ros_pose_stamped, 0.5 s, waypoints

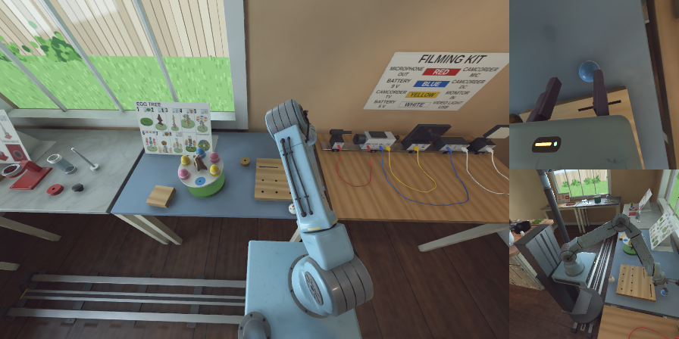R 716 -42 96, 54 -8 -84, -13 -99 1, 52. Base. Head 2 53. Camera 14 187 777, 61 2 -80, 4 -100 0
pose: {position: {x: 0.7164, y: -0.0422, z: 0.0961}, orientation: {x: 0.956, y: -0.061, z: 0.286, w: 0.022}}
gripper: {position: 0.0524}
base: {forward: 0.0000, left: 0.0000, turn_left: 0.000}
head: {pan: 0.035, tilt: 0.920}

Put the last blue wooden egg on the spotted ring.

pose: {position: {x: 0.7196, y: -0.0521, z: 0.0889}, orientation: {x: 0.954, y: -0.077, z: 0.288, w: 0.024}}
base: {forward: 0.0000, left: -0.0004, turn_left: 0.000}
head: {pan: 0.034, tilt: 0.920}
